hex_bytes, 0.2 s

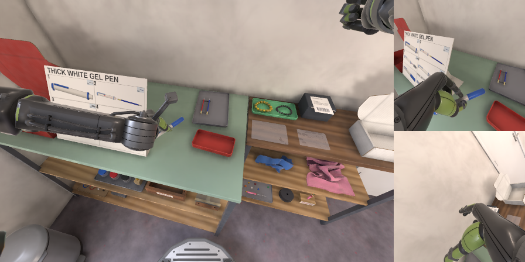R 247 56 381, -33 17 93, 94 12 31, 96, tips 15 -12 123, 24 105 124, 6 106 125, -10 40 67, -21 39 60. L -106 421 383, 38 85 36, 66 2 -75, 1, tips 17 -34 124, 16 -56 125, 6 -45 64, -10 -42 57, -22 -41 52. Base. Head 0 49. Camera 570, 0 76 66, 100 0 0

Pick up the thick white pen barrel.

8008008008008008000008008008008008008008008008008008008008008008006AF8C291271F811998FFF7FB7F27FD80081A7FF800800800800800800800800800800800800800800
